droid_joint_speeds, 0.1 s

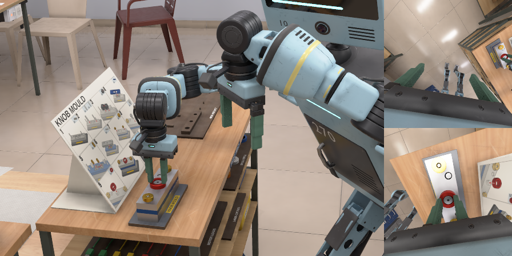R joints 110 34 -76 91 83 -100 7, 554 -180 88, 0 0 -100, 75 -66 1, 27. L joints 149 32 -85 79 -66 114 -127, 506 200 365, 1 0 -100, 0 -100 0, 110. Torso joints 387. Base. Camera 1074 1230 920, -37 -83 -42, -90 43 -5

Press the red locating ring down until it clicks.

[0.16, 0.02, -0.12, 0.03, 0.14, 0.02, 0.04, 0.75, 0.00, 0.02, 0.00, 0.04, 0.01, 0.00, 0.02, 0.00, 0.002, 0.000, 0.000, 0.00]
